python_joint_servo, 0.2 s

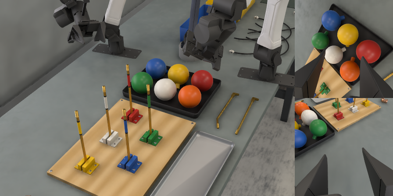R joints -64 -21 147 80 33 46, 234 -294 143, 65 58 -49, 73 -65 21, 75. L joints 28 -6 111 64 58 45, 231 78 158, -10 -54 -83, -27 82 -50, 75. Camera 1339 393 842, -73 -32 -60, -37 93 -4
right.servo_j([-1.124, -0.367, 2.562, 1.400, 0.582, 0.800])
right.gripper.move(0.075)
left.servo_j([0.487, -0.098, 1.932, 1.113, 1.014, 0.782])
left.gripper.move(0.075)

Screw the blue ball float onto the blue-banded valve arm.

left.servo_j([0.543, -0.105, 1.901, 1.113, 1.057, 0.718])
